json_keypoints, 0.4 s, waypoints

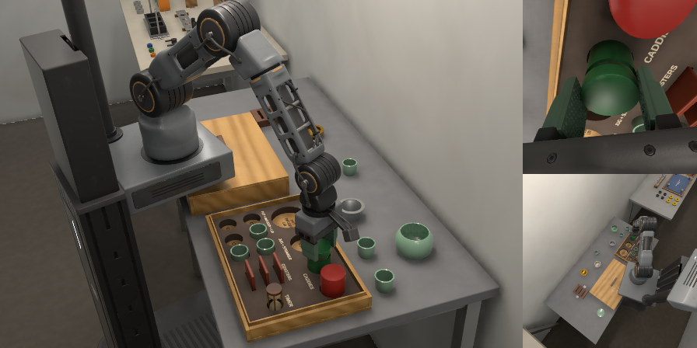R 207 -434 885, 0 0 -100, -96 -27 0, 51. Base. Camera -351 -1250 1725, 39 74 -55, 86 -51 -7
{"arm": {"points": [206.6, -434.1, 1005.0, 240.6, -424.3, 885.1, 172.6, -443.1, 885.0]}, "base": [0.0, 0.0, 0.000]}

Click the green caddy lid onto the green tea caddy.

{"arm": {"points": [206.7, -434.3, 994.7, 235.8, -425.8, 874.7, 177.4, -442.0, 874.7]}, "base": [0.1, 0.0, 0.000]}
